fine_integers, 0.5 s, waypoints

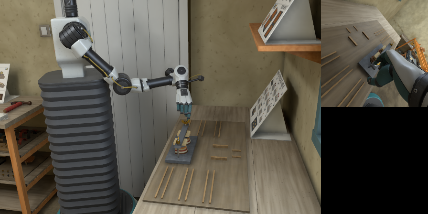R 535 -281 924, 0 0 -100, -3 -100 0, 31, tips 15 14 124, 14 77 125, 7 43 74, -10 40 66, -21 39 59. Base. Camera 262 -1741 1486, 9 94 -32, 99 -11 -4
53547,-28081,92431,-31383,474,15,3083,1487,1396,12440,1366,7655,12472,668,4304,7397,-971,4042,6627,-2100,3904,5934,0,0,0

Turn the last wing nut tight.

49829,-30464,92261,-31338,-1748,14,3201,1482,1410,12441,1565,7976,12566,668,4306,7409,-973,4042,6626,-2160,3905,5943,2,8,2
